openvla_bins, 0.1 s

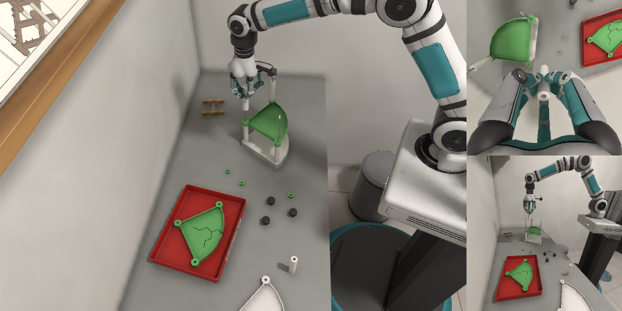R 41 -208 1146, 5 64 77, -100 5 2, 14, tips 0 -15 146, 14 -5 146, 9 12 145, -9 12 146, -14 -5 146. Base. Camera 1110, -5 -64 -77

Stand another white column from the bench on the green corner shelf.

128 113 135 128 128 128 1 128 128 128 128 128 128 128 128 128 128 128 128 128 128 128 128 128 128
